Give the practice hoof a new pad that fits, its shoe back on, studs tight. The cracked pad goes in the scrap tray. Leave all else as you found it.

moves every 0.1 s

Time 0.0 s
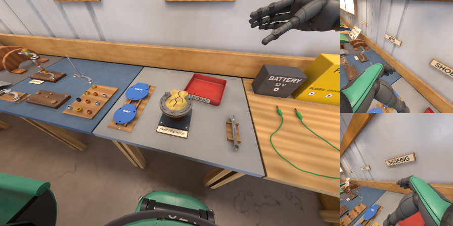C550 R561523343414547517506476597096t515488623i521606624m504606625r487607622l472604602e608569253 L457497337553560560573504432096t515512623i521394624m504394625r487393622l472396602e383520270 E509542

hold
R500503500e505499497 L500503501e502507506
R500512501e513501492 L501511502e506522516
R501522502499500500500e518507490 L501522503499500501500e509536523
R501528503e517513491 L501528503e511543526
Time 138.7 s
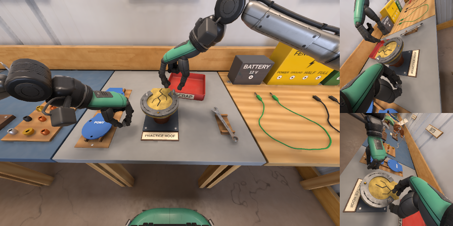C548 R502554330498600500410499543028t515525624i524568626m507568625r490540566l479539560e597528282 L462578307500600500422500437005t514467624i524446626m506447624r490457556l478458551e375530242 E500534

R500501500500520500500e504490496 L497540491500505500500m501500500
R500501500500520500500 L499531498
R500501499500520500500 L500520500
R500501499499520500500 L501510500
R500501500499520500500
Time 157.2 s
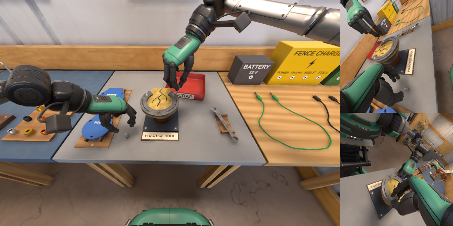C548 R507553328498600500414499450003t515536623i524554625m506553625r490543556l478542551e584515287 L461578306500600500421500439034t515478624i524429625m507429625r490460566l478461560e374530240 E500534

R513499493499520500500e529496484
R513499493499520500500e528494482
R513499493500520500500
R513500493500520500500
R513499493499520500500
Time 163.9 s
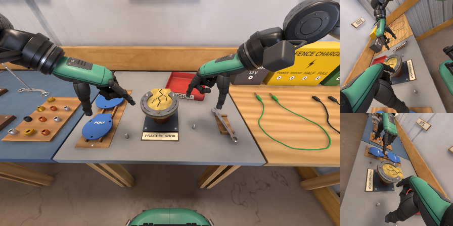C548 R526556315497600501417497555057t514499625i518598626m505545593r490541566l479539559e618513255 L460556306502600501405503468071t515512623i515395623m506457574r490460566l478461560e375526243 E500534

Rt501489498m501499482
hold
Rm500501496
Rt500501500i500496501m500500498 Lt501499500i500504501
R494501502500499500500t500507501i500487502 L503500504500503500500t501494501i500513502
R486502505500497500500t500512501i500482497 L508501509500507500500t500489501i500518496
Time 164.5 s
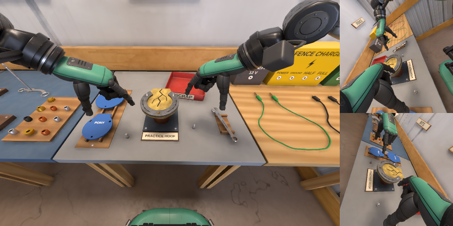C547 R525556315497600501416496555067t515490624i515600625m506544574r490541566l479539559e617513255 L460556306502600501405503469066t515510623i515400625m506457574r490460566l478461560e376526244 E500534

R477503508501496501500t500514500i500485494 L513503516500510500500t500487500i500515493e509492524
R472504511501495501500t499512495i500488486e482489521 L516503521500513499500t500487496i500512486e513491528
R472505509501495501500t499512488i501489486 L517503523501515499500t500488489i501511487
R475504507501496501500t500512484i501490490 L518503522501515499500t500488484i501510491
R482504503t501510487i501495496 L518504518501512499500t501491486i501503496
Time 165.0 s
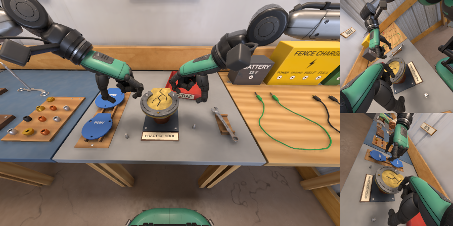C548 R512558319496600502412495548032t515512613i516576608m506544574r490541566l479539559e609508265 L468557316503600500400503492033t516488614i516425609m506457574r490460566l478461560e383522258 E500534

R488503501t501507493i500497499 L518504513501509499500t501489492i500502499
R493502500t500503498i500497500 L515503507501505499500t500496498i500503500
R495501500t501505499 L510502502t500495499
R495501500t500503499i500497499 L506502500t500500499i500502500
R495501500t500499500i500499500 L505502499500500500500t500502500
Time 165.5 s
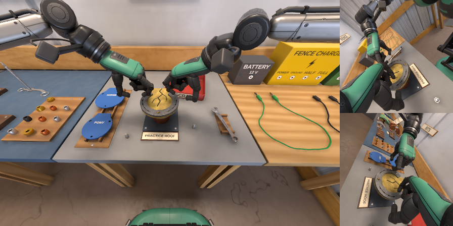C548 R507559320495600502412495547021t516521606i517571608m506544574r490541566l479539559e606508268 L475559320505600501400505500021t516479606i517428608m506457574r490460566l478461560e388523265 E500534

R496501500t500499500i500499500 L505502500t500501500i500501499
R496501500t501503500i501495499m500500498r500500499l500500499 L505502500t500498500i501504499m500500499r500499499l501500499
R496501499t501502500i500501500m500500501r500499500l500500501 L505502500t500493499i501508498m500500497r500500497l501500497
R496501499t500501500m500500501 L505501499t501498500i500499500m500500501r500499500l501500500
R497501499m500500501 L504500499i499496501m500500501r500500501l500500501
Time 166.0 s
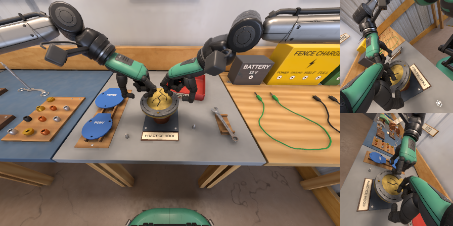C548 R505560320495600502412495547020t517522606i517570607m506544574r490540566l478539559e604507269 L477560320504600501400504500016t516476606i517433606m506457572r490460564l479461558e389523267 E500534

hold
hold
L500500500
hold
hold
hold
L500499499
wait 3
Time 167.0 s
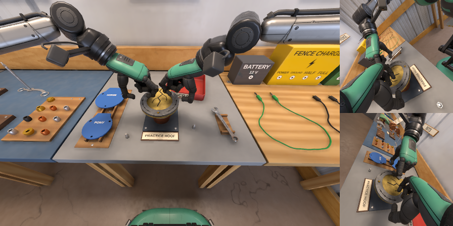C548 R505560320495600502412495547021t517522606i517572607m506544574r490540566l478539560e604507270 L478560319505600501400505500020t517478606i517428608m506457574r490460566l479461559e389523267 E500534

R498509500 L502508500
R496518500 L504517500e501503502
R496521499e496502505 L504520500e500502501
R498515500 L502515500
R500507500 L500507499
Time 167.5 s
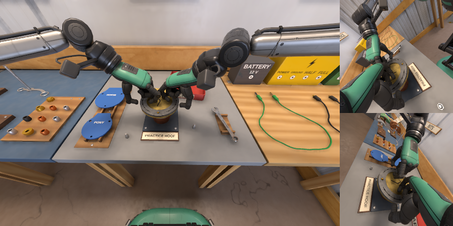C548 R504567319495600502412495547021t517522606i517572607m506544574r490540566l478539560e603508271 L479566319504600501400504501020t517478606i517428608m506457574r490460566l479461559e389523267 E500534

hold
hold
L500500500
Rt500503500i500498501 Lt500497500i500503500
Rt500505500i500496501 Lt500495500i501505500
